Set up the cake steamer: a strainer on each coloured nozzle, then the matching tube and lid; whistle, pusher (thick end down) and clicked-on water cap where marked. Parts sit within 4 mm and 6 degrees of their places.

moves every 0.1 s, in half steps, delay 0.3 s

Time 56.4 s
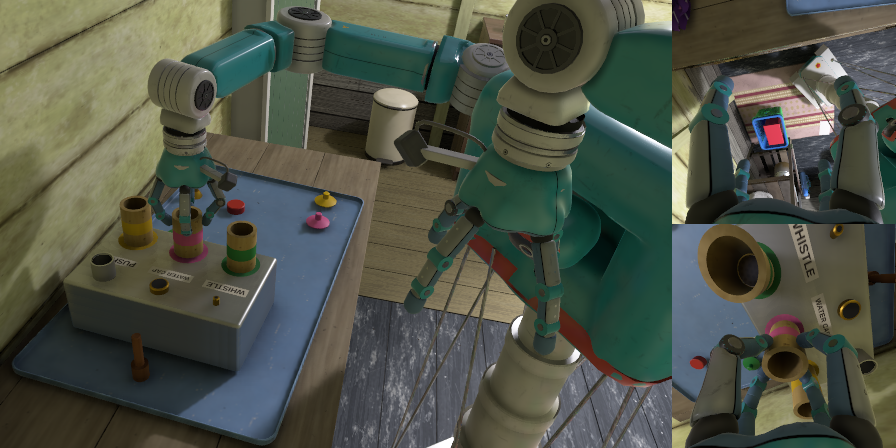C535 R457629430500600500401500485040t500475623i527500623m500528623r474500623e494572493 L541575343500600500456500590126t500573623i573500623m500427623r427500623e596534298

R502498501
hold
Ri484501494r517501493
Ri484501494r517501493
Rt500509497i488501496m500486496r513501496
R502496501t500503499i496500499m500495499r504500499
R502494501t500499500i501500500m500501500r499500500
Rt500498500i502500500m500502500r498500500
Rt500497500i503500500m500503500r497500500
R502494501t500496500i504500500m500504500r496500500
R502490501t500492500i508500500m500507500r493500500
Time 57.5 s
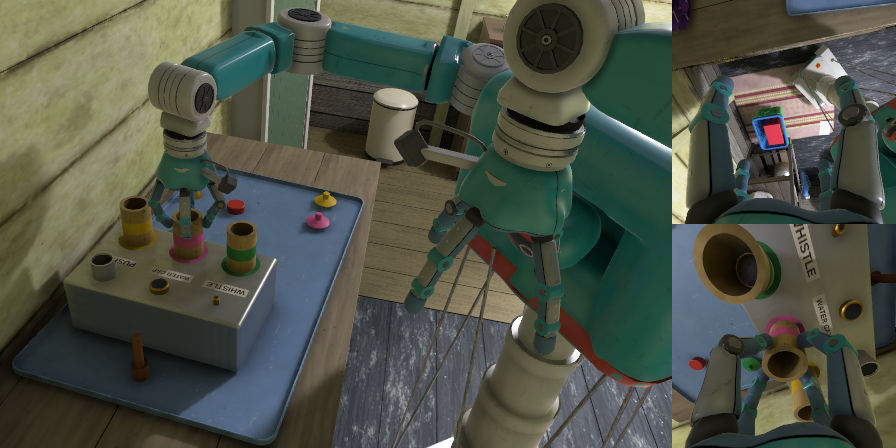C535 R457630430500600500401500486042t500474623i528500623m500529623r472500623e494573493 L541575343500600500456500590126t500573623i573500623m500427623r427500623e596534298

R503474502i505500500m500505500
R507458508i504500500
R519454525
R534462548
R548482572
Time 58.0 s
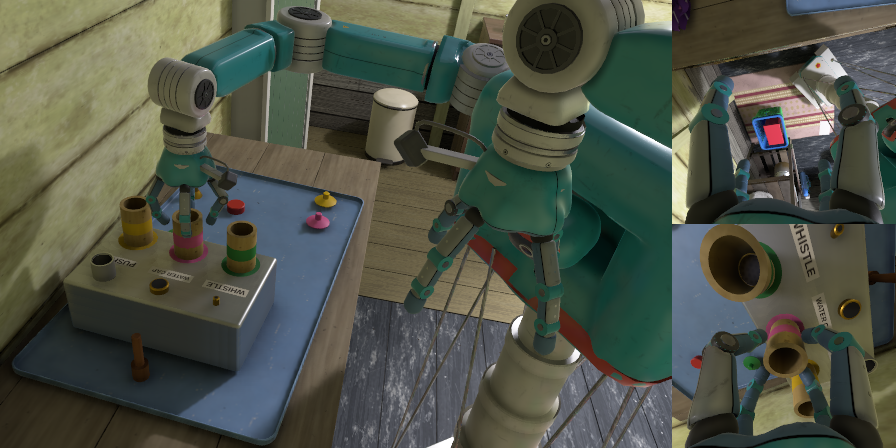C535 R457627430500600500401500486056t500466624i535500623m500536623r466500624e494572493 L541575343500600500456500590126t500573623i573500623m500427623r427500623e596534298

R561502589
R567520596e549484600
R569532600
R568540599501500498500
R566546598
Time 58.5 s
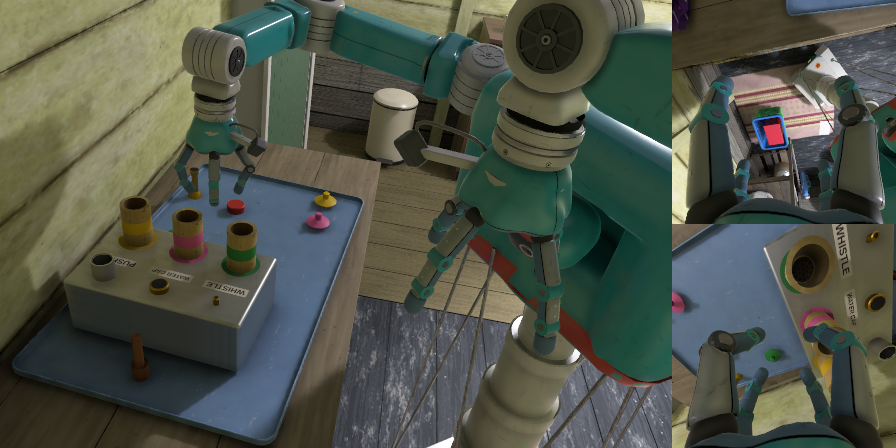C535 R469622448499600499401499485059t500464623i536500623m500536623r464500624e503566516 L541575343500600500456500590126t500573623i573500623m500427623r427500623e596534298

R566550595
R566552595
R564552594
R564552594
R565554597
